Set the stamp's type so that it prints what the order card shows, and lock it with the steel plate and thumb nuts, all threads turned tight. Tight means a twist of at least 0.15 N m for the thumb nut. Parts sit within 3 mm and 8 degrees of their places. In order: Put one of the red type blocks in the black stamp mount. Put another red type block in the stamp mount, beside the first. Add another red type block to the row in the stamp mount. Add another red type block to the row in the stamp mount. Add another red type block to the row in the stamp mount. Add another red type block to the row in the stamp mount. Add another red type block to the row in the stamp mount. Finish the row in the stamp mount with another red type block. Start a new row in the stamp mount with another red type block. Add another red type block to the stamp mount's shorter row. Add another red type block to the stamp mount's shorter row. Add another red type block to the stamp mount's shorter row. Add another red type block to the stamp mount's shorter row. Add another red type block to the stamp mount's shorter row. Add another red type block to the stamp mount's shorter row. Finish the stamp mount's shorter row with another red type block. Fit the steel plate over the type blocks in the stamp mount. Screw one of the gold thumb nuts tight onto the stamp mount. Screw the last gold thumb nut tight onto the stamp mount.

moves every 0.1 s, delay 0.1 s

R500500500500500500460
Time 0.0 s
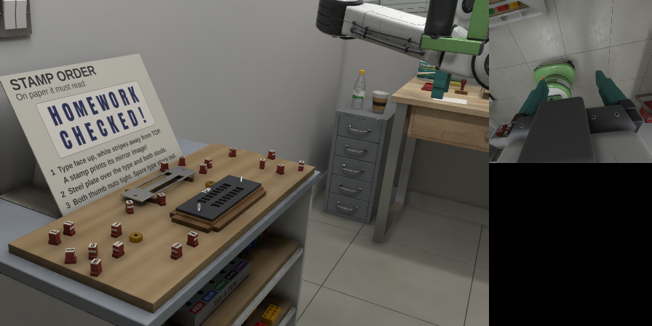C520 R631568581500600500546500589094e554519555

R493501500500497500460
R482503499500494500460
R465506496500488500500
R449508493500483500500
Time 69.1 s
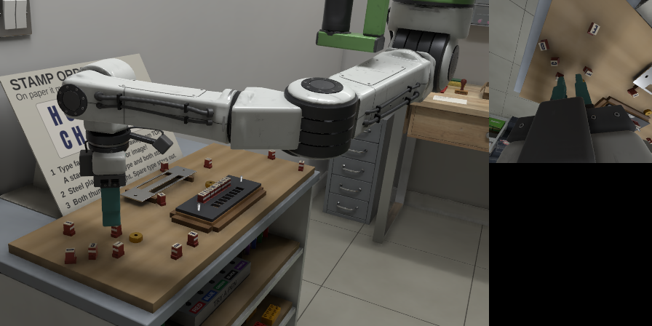C520 R446604440500600501480499598021e526545418

R489505488499508501500e493502506
hold
hold
R500500501500500500500
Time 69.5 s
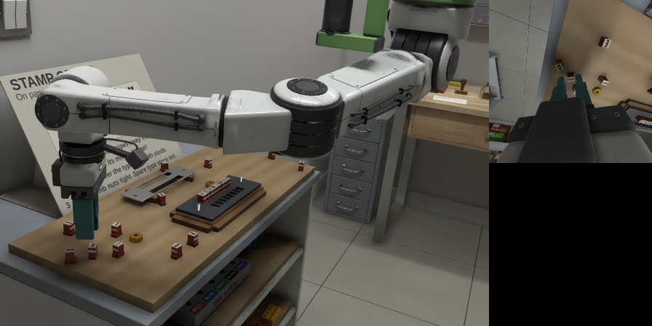C520 R441605434500600500494500600021e522546421

hold
hold
R501508499
R501516499500501500500
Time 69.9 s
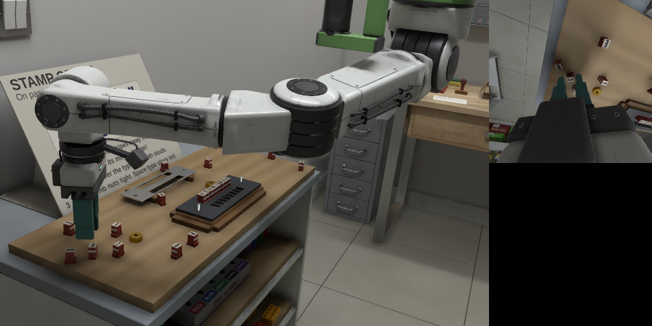C520 R441605434500600500494500600021e522546421

R500517499
R500512500
R500507500
hold
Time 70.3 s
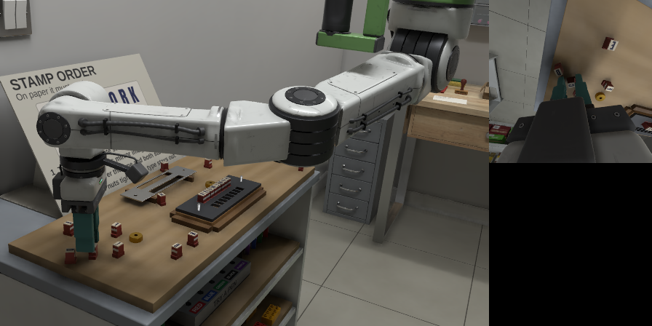C520 R441612434500600500495500600021e522550422

hold
R501499500500500500479
hold
R500500500
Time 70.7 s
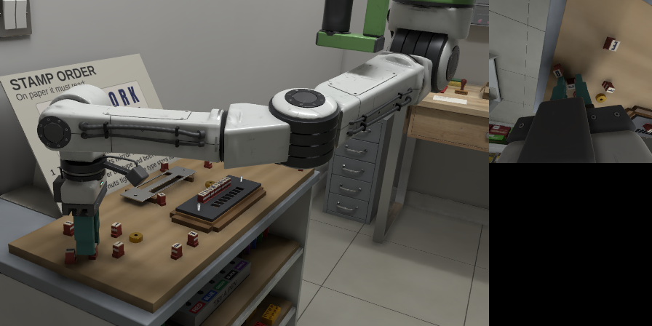C520 R441612434500600500495500600021e522550422

hold
hold
hold
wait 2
R500488500
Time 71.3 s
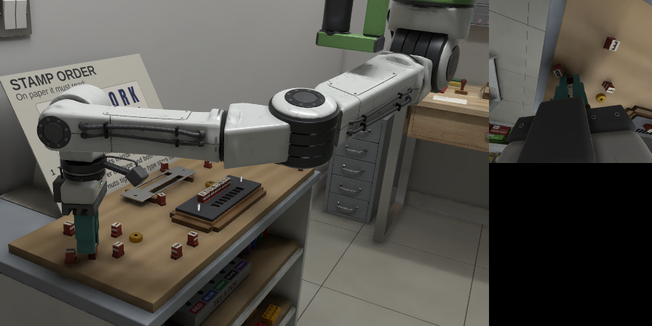C520 R441612434500600500495500600013e522550422

R501477502500499500500
R508472508500496500500
R516475518500492500500e511488489
R527481530500487500500
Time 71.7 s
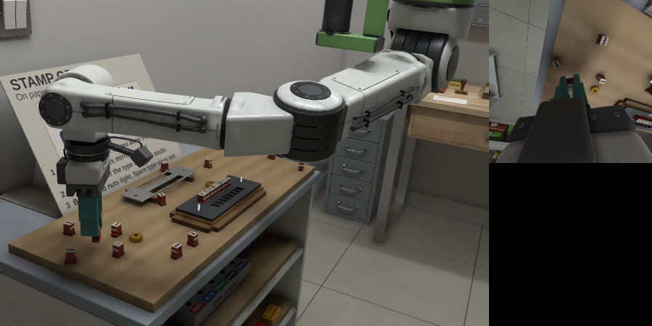C520 R443604436500600500491500600013e523547420

R536490540500482500500
R540497545500480499500e518508489
R541499546501479499500e513509493
R541500546501479499500e510511496
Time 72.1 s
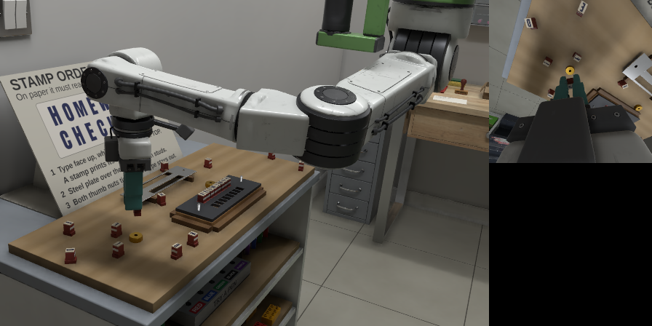C520 R460600455499600499462500593013e532548414

R541500546501479499500e507512498
R541500546501480499500e503512501
R541500546501480499500e499503501
R541500546500479499500e494494502
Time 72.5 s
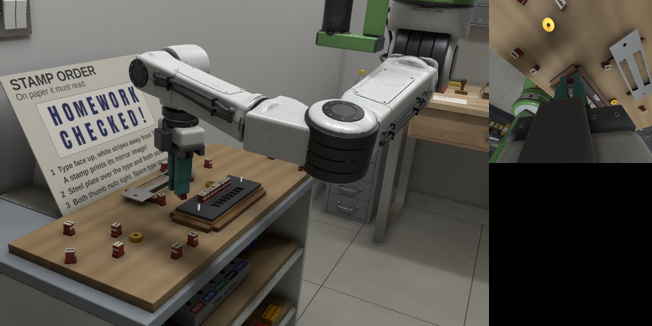C520 R476599472499600500440500580013e534552413

R541501546500479499500e489499507
R541500547501480500500e486506511
R539501545501480500500e481496513
R532503536500484499500e481491511
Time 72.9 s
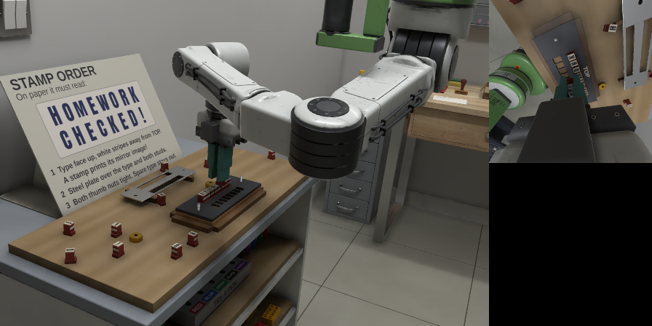C520 R496600493499600500416499555013e528550417

R522504525501489499500
R511503513501494499500
hold
hold
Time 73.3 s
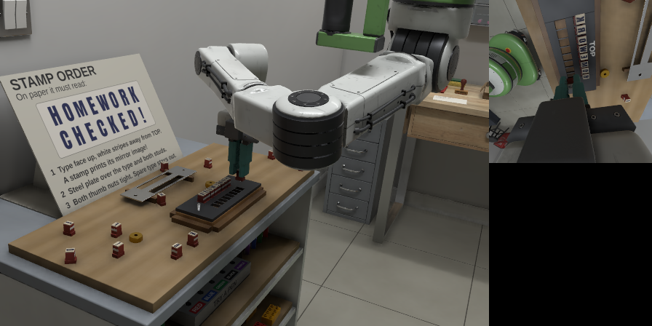C520 R502601499500600500411500546013e524550420

R500500500
R500501500
R500505501
R500510501
R500512501
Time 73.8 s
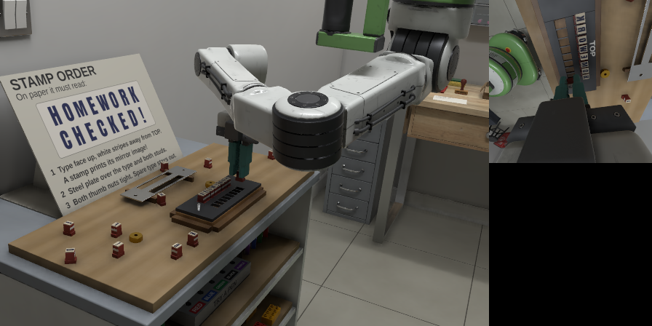C520 R502603500500600500411500546013e524552420

R501511500
R500509500
R500508500
hold
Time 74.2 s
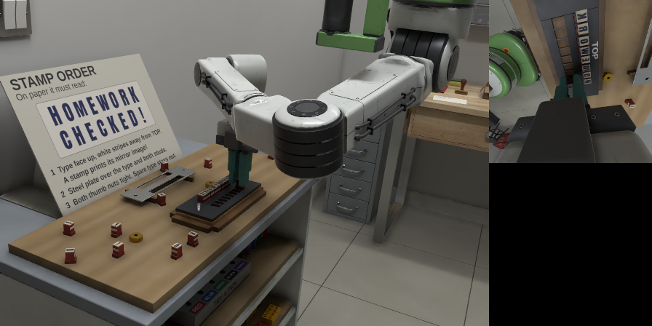C520 R502607500500600500411500546013e525554420

hold
hold
R500500500500500500510
R500500500500500500508
hold
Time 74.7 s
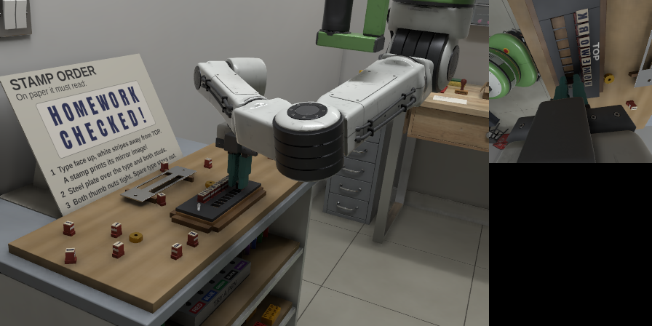C520 R502608499500600500411500546014e525554420

hold
hold
hold
R500495500
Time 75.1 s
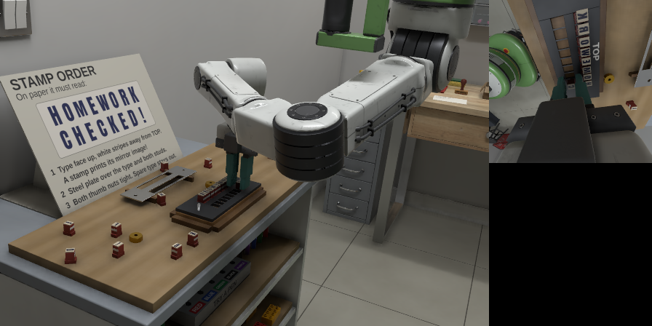C520 R502608499500600500411500546021e525555420

R500487500
R495486499500502500500
R484492496500505500500
R468498491500510500500e496489500
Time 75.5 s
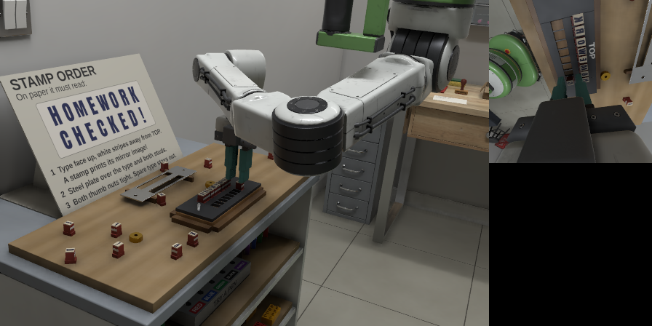C520 R500604499500600500412500548021e524552420

R452499486500515500500
R442499483500518500500
R439500483500519501500
R446502485500517501500
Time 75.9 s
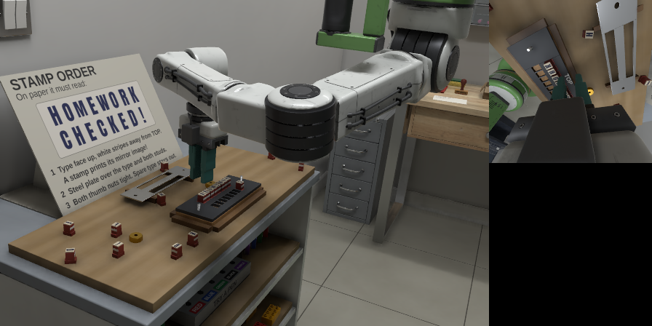C520 R476604493500600500427500569021e520548423

R460505489500513501500
R476505493500508501500
R490503497
Re499496500
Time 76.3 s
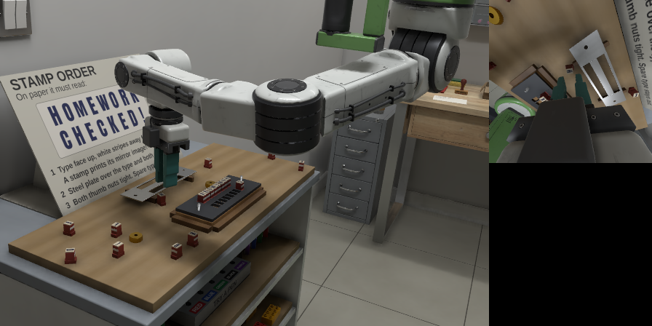C520 R464605490500600500437500578021e517548426

R500500500
R500499500
hold
R500504500500501500500
R500511499
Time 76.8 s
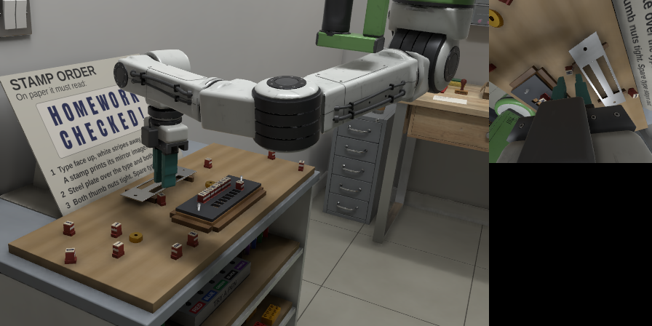C520 R464605490500600500437500578021e517547426

R500516499
R501515500
R501510500
hold
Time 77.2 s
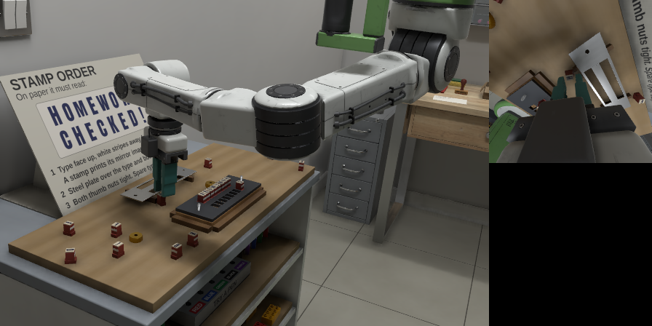C520 R464611490500600500438500578021e517550427

R500501500
R500500500500500500479
hold
hold
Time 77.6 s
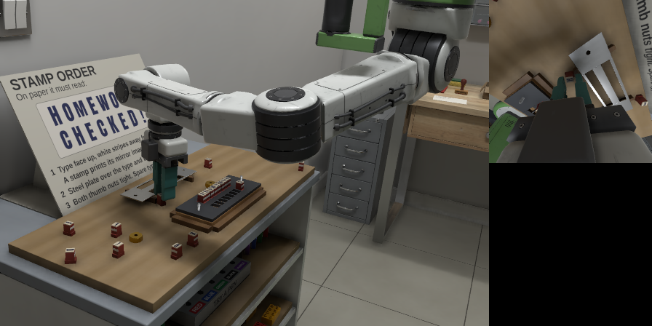C520 R464612490500600500438500578017e517551427

hold
hold
hold
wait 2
R500488500
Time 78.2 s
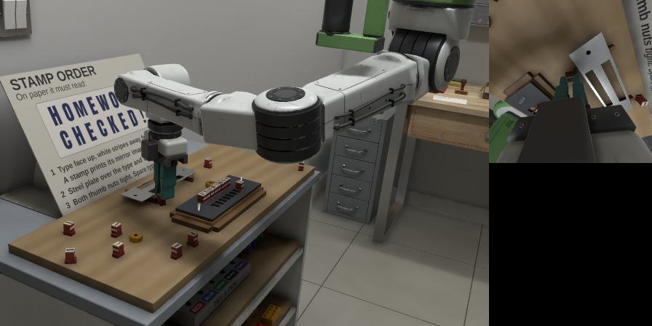C520 R464612490500600500438500578013e517551427

R501476500500502500500
R504472501500509500500
R508475502500518500500
R514482503500530500500
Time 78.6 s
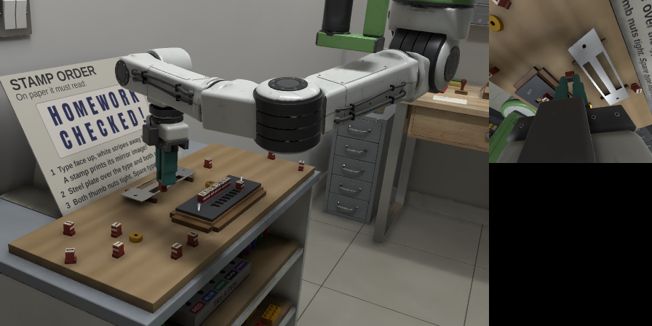C520 R466602490500600500449500586013e517546425

R519490504500541500500e506502495
R522496504499546500500
R522499504499546500500
R522500504500546499500
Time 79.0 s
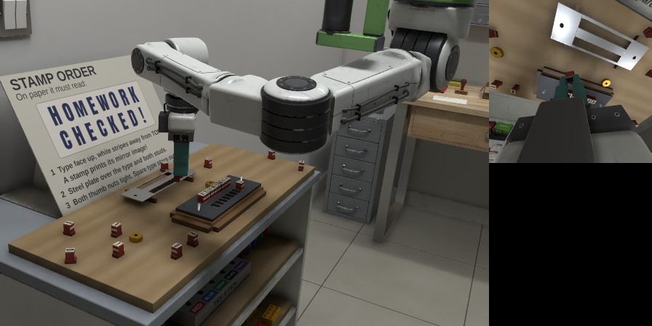C520 R473599491499600500502500600013e519546423

R521500505500546499500
R521500505500546500500
R521500504500547500500
R521499504500547500500
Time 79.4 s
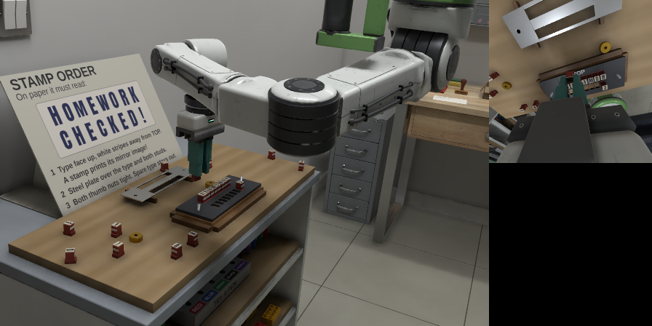C520 R483599493500600500571500570013e523546420

R521499505500546500500
R522500504500546500500
R522500504500546500500e505503497
R521500505500546500500
